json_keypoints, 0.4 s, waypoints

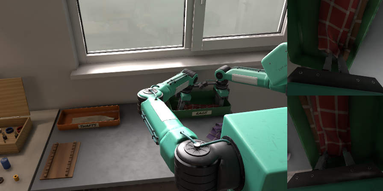R 772 -144 30, 0 1 -100, 100 -4 0, 44. L 772 86 50, 14 14 -98, -99 6 -13, 18. Base. Camera -316 417 829, 85 -10 -52, -14 -99 -4
{"right": {"points": [772.4, -145.0, 150.2, 740.1, -142.8, 30.3, 804.3, -145.7, 30.1]}, "left": {"points": [755.0, 69.0, 167.6, 752.9, 87.0, 47.4, 790.5, 84.8, 52.5]}, "base": [0.0, 0.0, 0.000]}

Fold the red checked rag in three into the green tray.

{"right": {"points": [758.0, -143.5, 213.8, 732.4, -141.2, 92.2, 796.5, -144.0, 95.7]}, "left": {"points": [744.9, 73.7, 218.0, 738.6, 85.2, 97.2, 776.3, 83.2, 101.0]}, "base": [0.0, -0.2, 0.000]}
